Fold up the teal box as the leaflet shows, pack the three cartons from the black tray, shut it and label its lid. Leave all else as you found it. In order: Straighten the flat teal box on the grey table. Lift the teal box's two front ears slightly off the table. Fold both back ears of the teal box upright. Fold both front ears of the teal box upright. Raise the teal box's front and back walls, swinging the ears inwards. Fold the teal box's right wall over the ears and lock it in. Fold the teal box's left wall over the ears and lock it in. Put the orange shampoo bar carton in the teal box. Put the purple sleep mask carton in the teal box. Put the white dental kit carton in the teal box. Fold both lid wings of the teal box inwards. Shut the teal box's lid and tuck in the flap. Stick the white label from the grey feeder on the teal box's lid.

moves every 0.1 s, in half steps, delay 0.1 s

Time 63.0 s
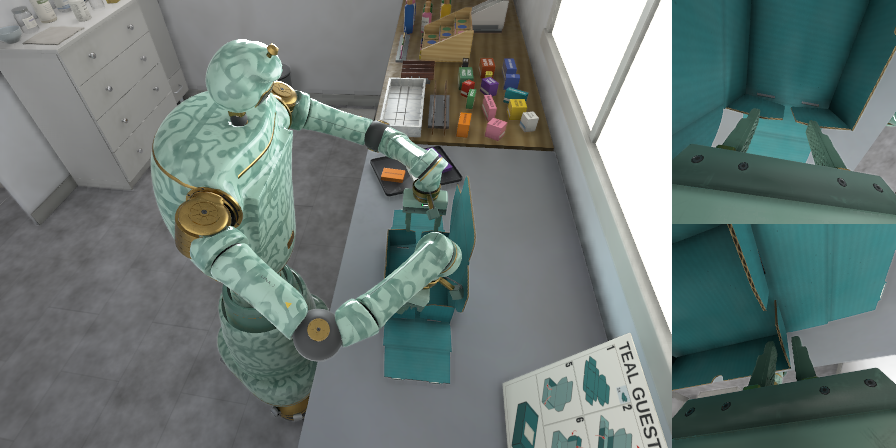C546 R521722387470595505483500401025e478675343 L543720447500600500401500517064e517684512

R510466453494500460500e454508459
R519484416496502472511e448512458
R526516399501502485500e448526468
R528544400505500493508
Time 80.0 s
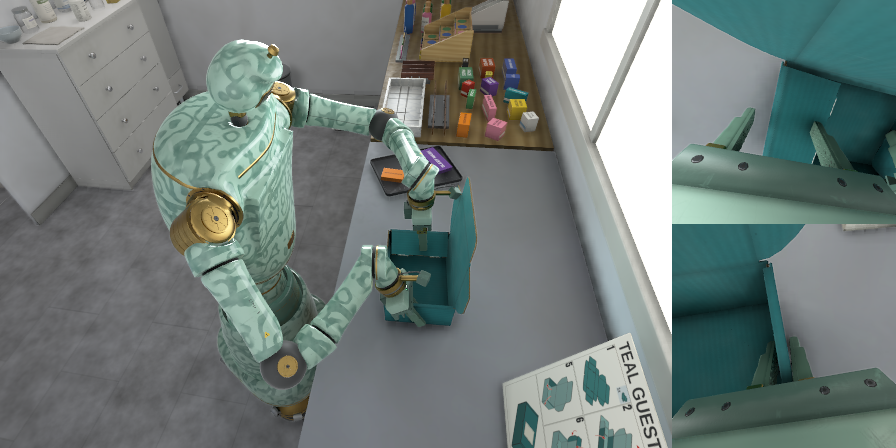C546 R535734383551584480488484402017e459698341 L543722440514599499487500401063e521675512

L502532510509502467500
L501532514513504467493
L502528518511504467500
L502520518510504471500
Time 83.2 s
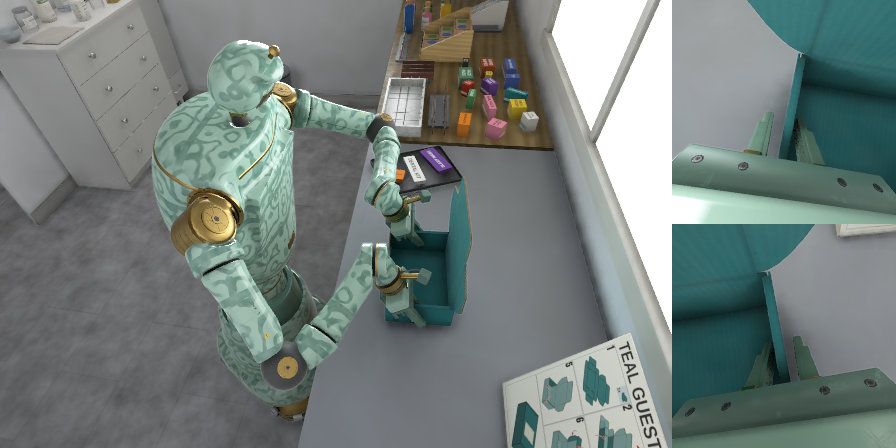C546 R534730383550584481487486402026e460696340 L542726446550586504486512402029e519679517

R460416496517494531505 L480440559494500550517
R469424461512472526500 L497462591499504551500e489470584
R480438426507450515504 L508484615500506549506e475486595
R487450411506442507500 L504500628502506538500e463494604
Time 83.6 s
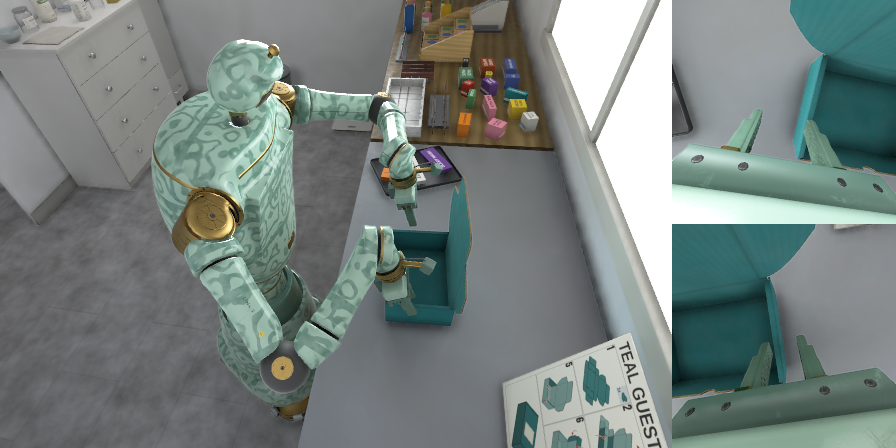C546 R528713380535593495497496400035e461685333 L539713458520598499484503401058e519670530

R493458418503446504500 L496506634503506524500e453496606
R496470442502460502500 L484512636502506512500e439500609
R496482464500476502500 L477514634501506506500
R498492482500488500500 L475516634500506502500
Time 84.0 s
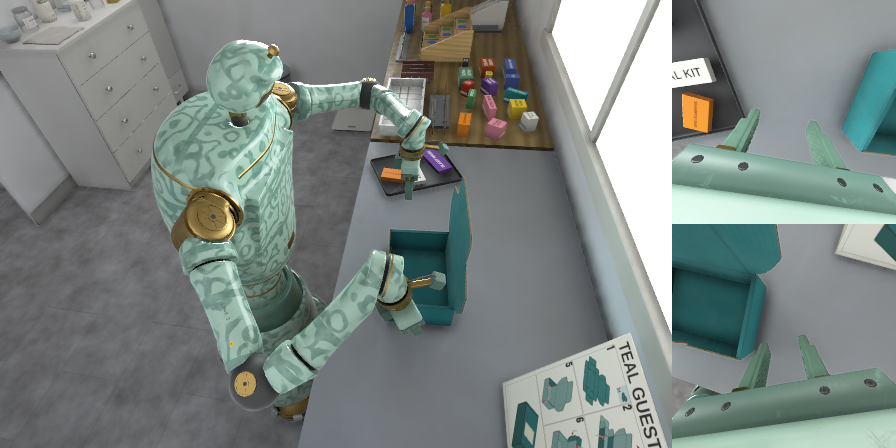C546 R526704363530595511534500406039e451680325 L538714486501600500479500402064e509669552

L474516630500506502500
R498500500498500500500 L475514616500506502500
L480512598
R500500500 L485508573502502500500
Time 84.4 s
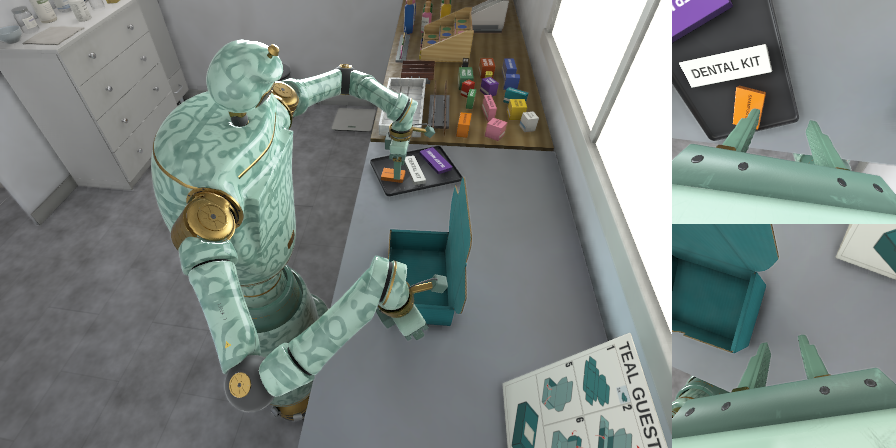C546 R525703361529595513539500408039e450679324 L533717513500600499474499403064e491666572

L491504547502502500500
L495502524
hold
hold
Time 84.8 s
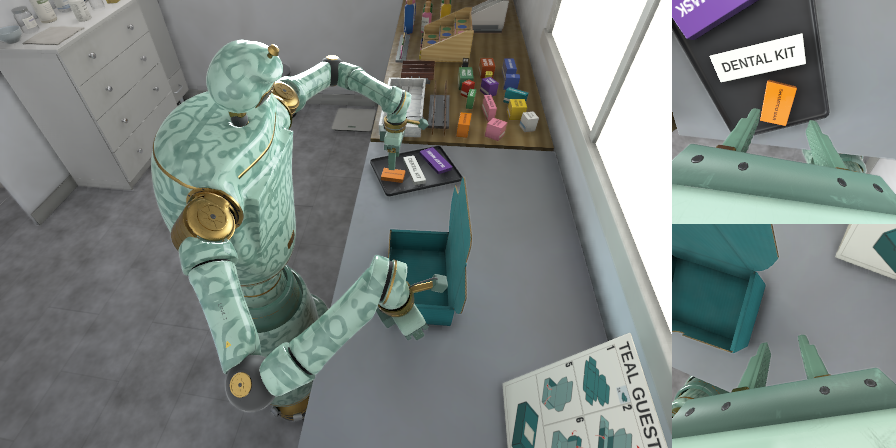C546 R525703361529595512539500408039e450679324 L531719524500600500473500404064e483662578

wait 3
R498500500
hold
R498498498
hold
hold
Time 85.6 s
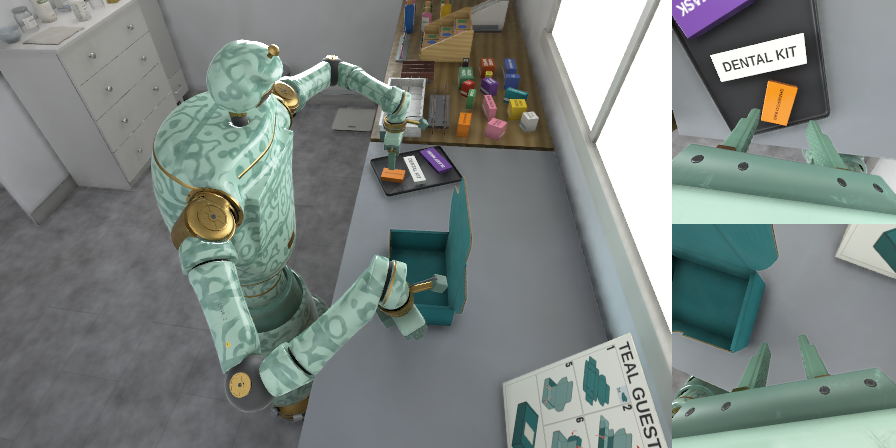C546 R525703361529595512539500408039e450679324 L531719524500600500473500404064e483662578

L503510504
L506522507
L508540509500502500500
L510554508
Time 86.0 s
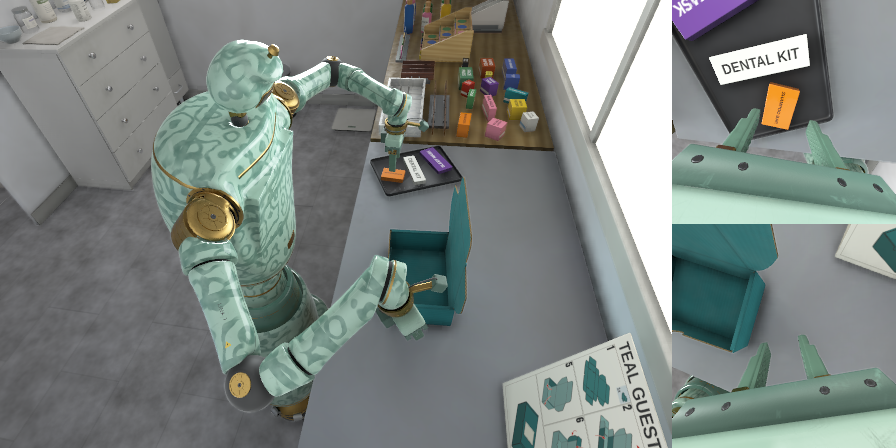C546 R525703361529595512539500408039e450679324 L532722525500600500473500404064e483663578

L505554505
L502546502
R498500500 L500536500
L498524500
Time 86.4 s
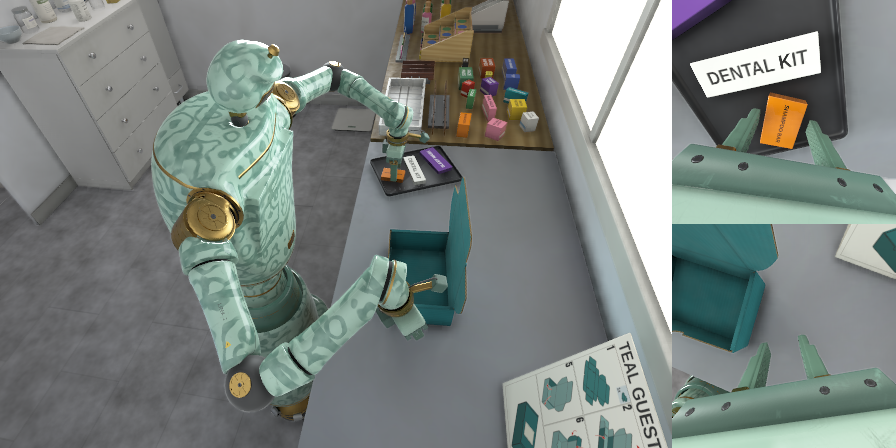C546 R525703361529595512539500408039e450679324 L533733526499600500472500404064e483667577

L498512500
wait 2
L500498500500500500489
hold
L500500500
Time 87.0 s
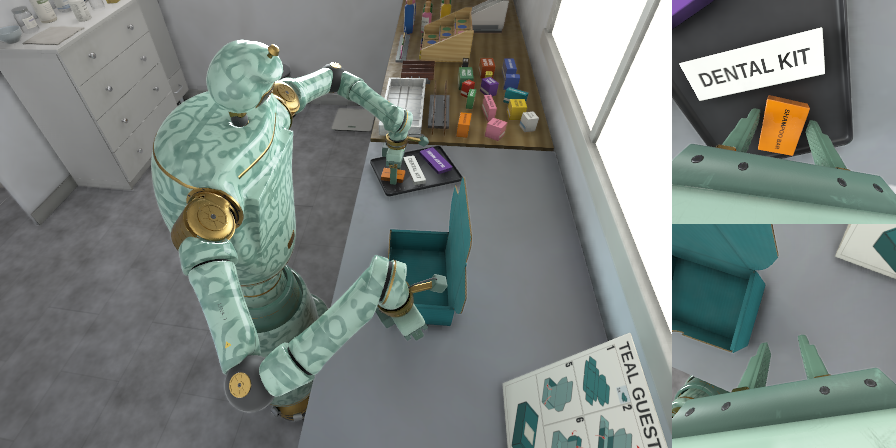C546 R525703361529595512539500408039e450679324 L533736526500600500472500404064e483668577

hold
hold
hold
L498500500500500500494
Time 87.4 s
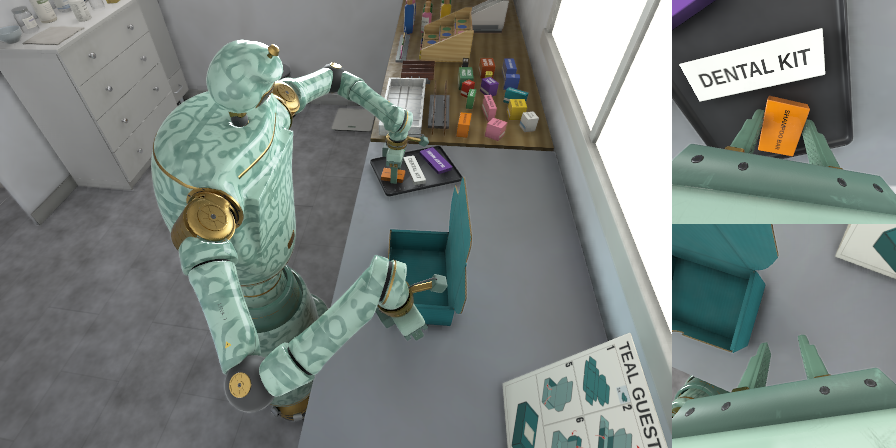C546 R525703361529595512539500408039e450679324 L533736526500600500472500404053e483668577

hold
L498498500
L500490500
L500478500500500500497
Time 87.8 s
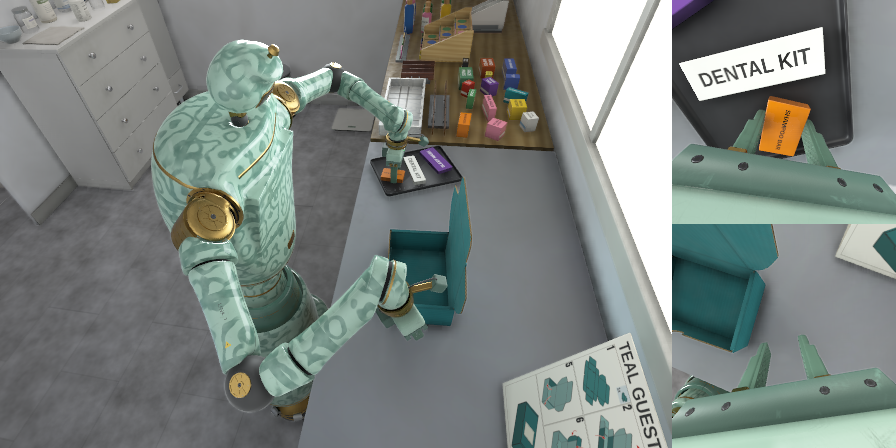C546 R525703361529595512539500408039e450679324 L533736526500600500472500404049e483668577

L498462500
L498450500
L500456500
L500470500
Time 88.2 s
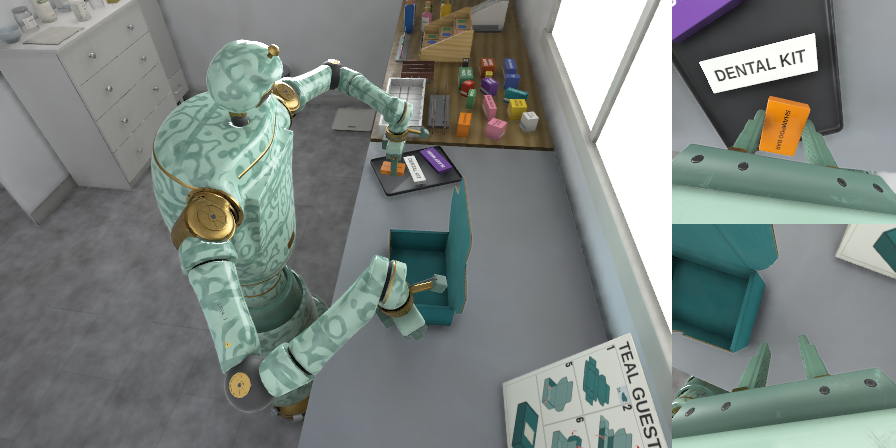C546 R525703361529595512539500408039e450679324 L533727526500600500472500404049e483665578

L500484500
hold
hold
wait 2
L501496485500498500500
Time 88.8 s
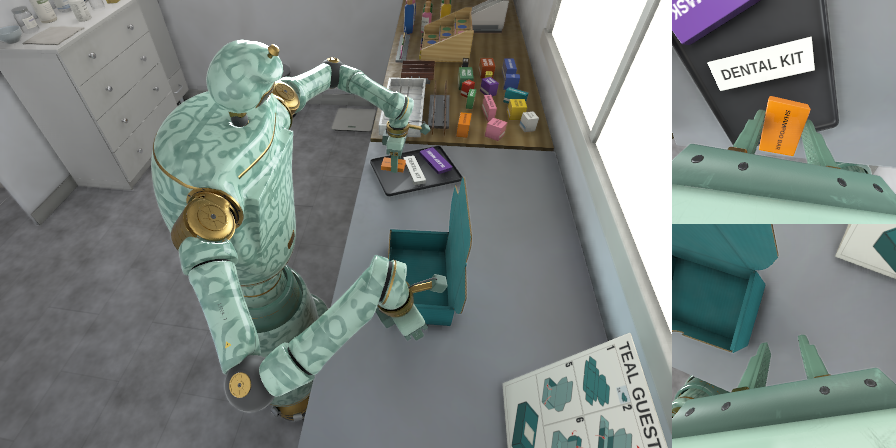C546 R525703361529595512539500408039e450679324 L533725526500600500472500404049e483664578

L503490467
L508484439500496500500
L511478416500494500500
L515474397500492500500
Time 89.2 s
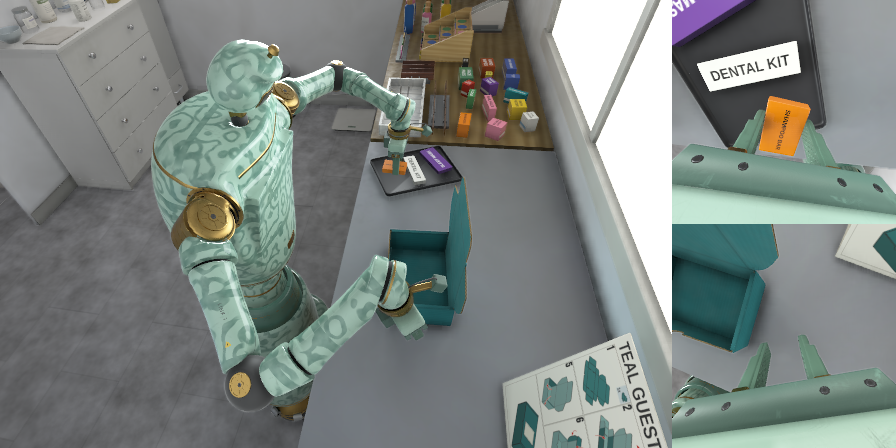C546 R525703361529595512539500408039e450679324 L534723519500600500474500403049e488666574

L517470386500490500500
L517468378500490500500
L517470376500490500500
L515474376498492498500
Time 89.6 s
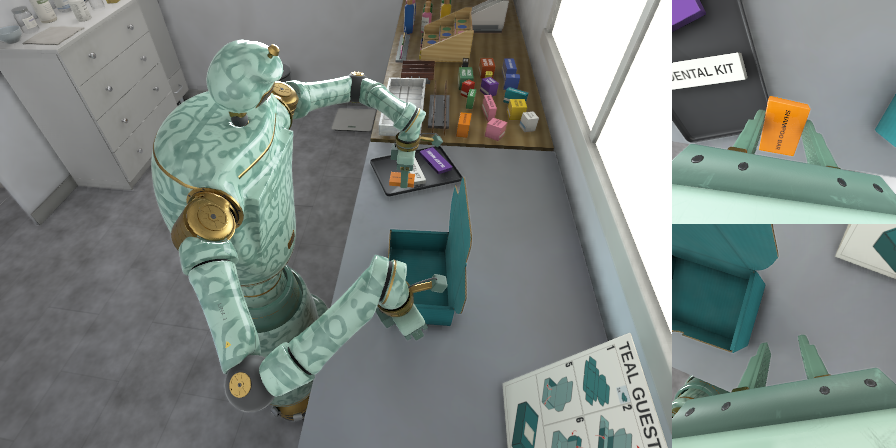C546 R525703361529595512539500408039e450679324 L538717495499600501481500402049e505669559

L511478377498494498500e558496396
L504484374500496500500e550496389
L500490373500496500500e541496385
L498496374
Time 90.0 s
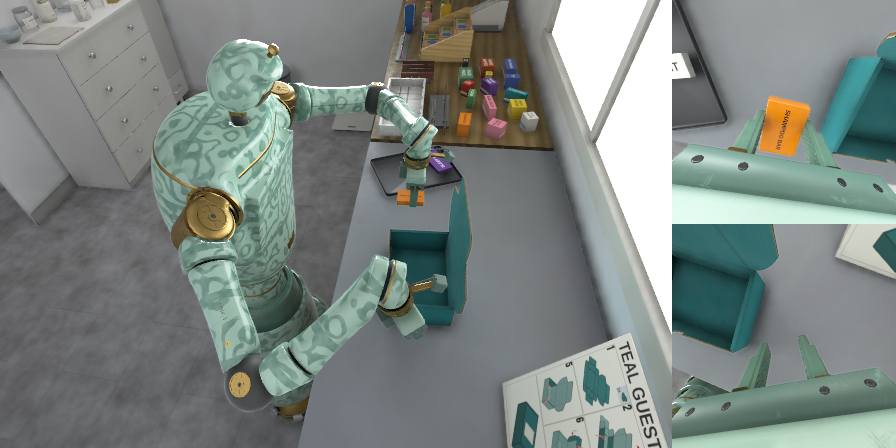C546 R525703361529595512539500408039e450679324 L540712468499600501485501401049e518668536

L498498374
L496500372
L495500370e499502378
L496502374e486506376
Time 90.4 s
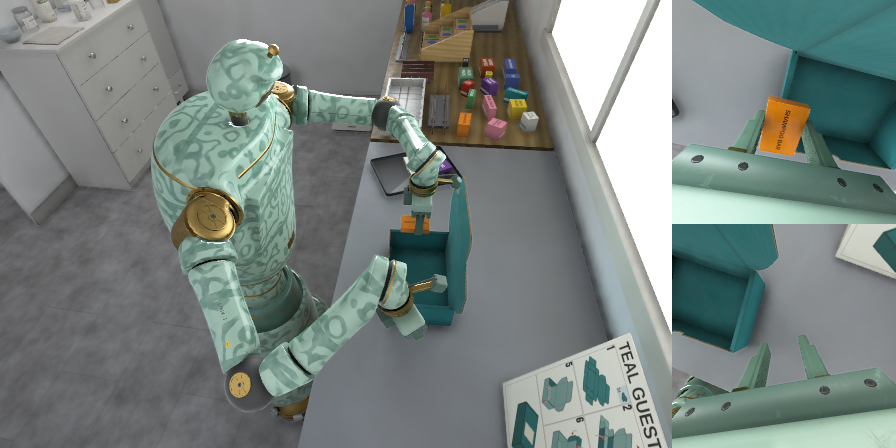C546 R525703361529595512539500408039e450679324 L539712440499600501487501401049e523666510

L496506382
L500530412
L501556449
L504572481
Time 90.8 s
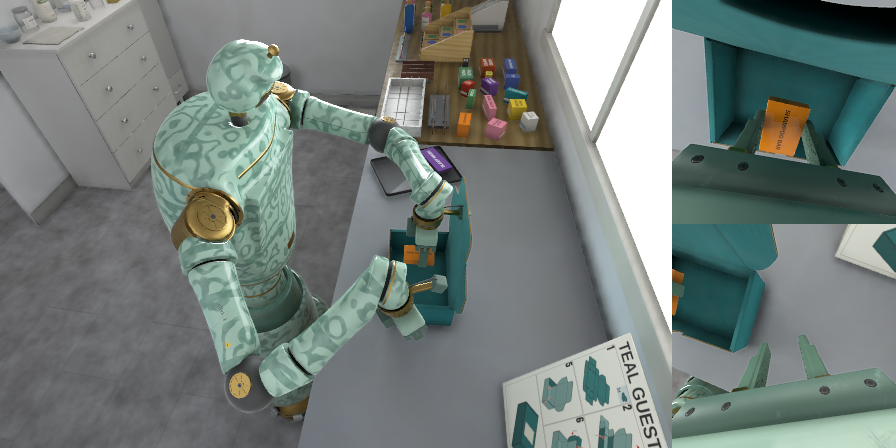C546 R525703361529595512539500408039e450679324 L539714416499600502487501401049e519666485

L503578495
L502570502
L500558502498500498500
L500540502
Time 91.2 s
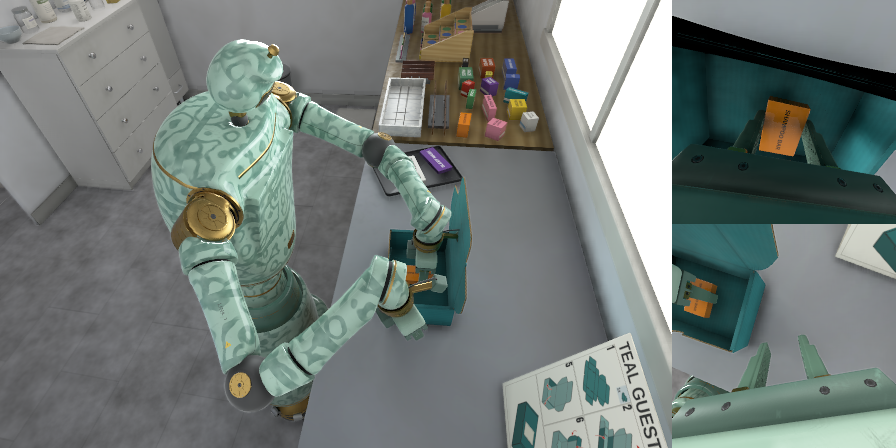C546 R525703361529595512539500408039e450679324 L539730413499600501486501401049e515675481

L500526502500500500508
L500512502500500500500
L498504500
hold
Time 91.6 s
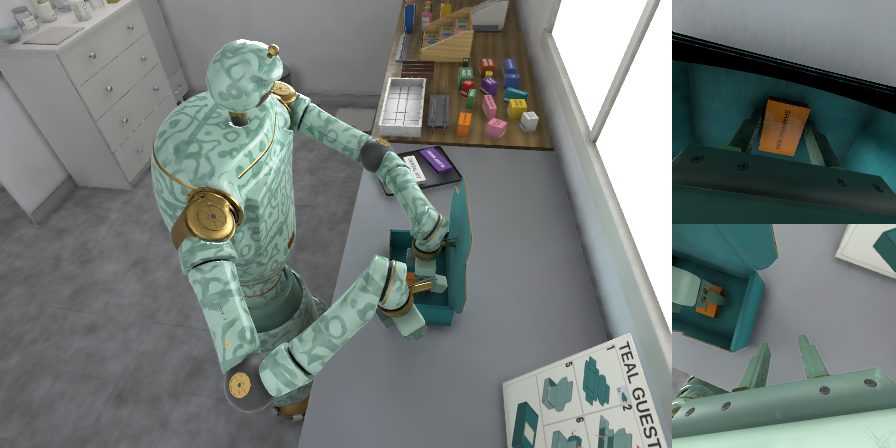C546 R525703361529595512539500408039e450679324 L539736413500600501486500401057e514678481

hold
hold
L500496500
L500484500
L498468500
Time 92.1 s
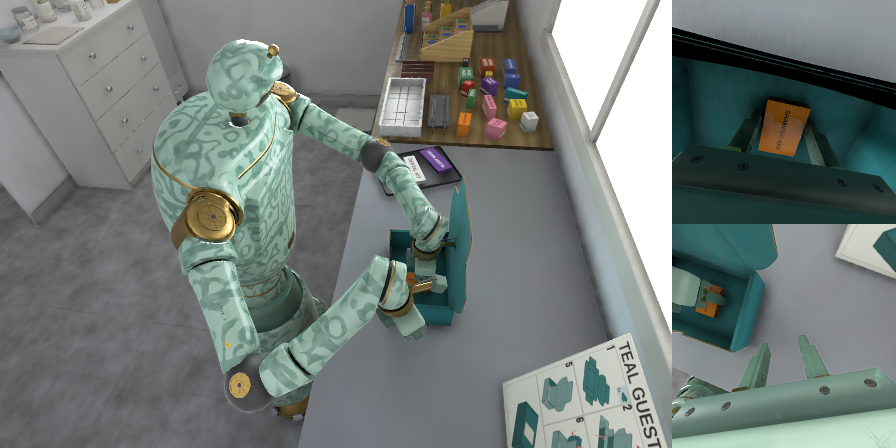C546 R525703361529595512539500408039e450679324 L539736413500600500486500401057e514678481

L496446501
L495428503
L492408510
L490400522500504500503
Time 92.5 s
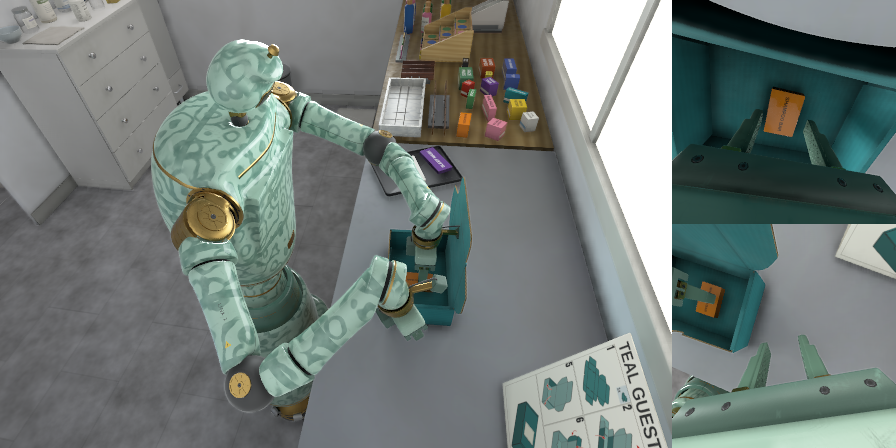C546 R525703361529595512539500408039e450679324 L539723414500600500486500401057e516673482

L496432566500514500500
L503474612500522502503
L508498637500524502500e516516632
L510502643500526502503e503520632
